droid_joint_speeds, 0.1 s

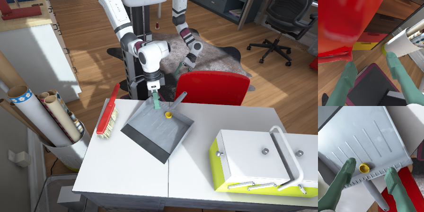R joints 30 -5 85 -2 -102 -55, 509 -175 861, 19 6 -98, -89 43 -15, 56. L joints -15 10 74 -109 62 -58, 290 117 726, 28 -72 -63, -44 -68 58, 56. Torso joints 800. Camera 928 -413 1382, -56 34 -76, 49 87 3

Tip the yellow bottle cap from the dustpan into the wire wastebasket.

[0.63, -0.03, -1.00, 0.29, 0.04, -1.14, 0.44, 0.00, 0.00, 0.00, 0.00, 0.00, 0.00, 0.44, 0.000]
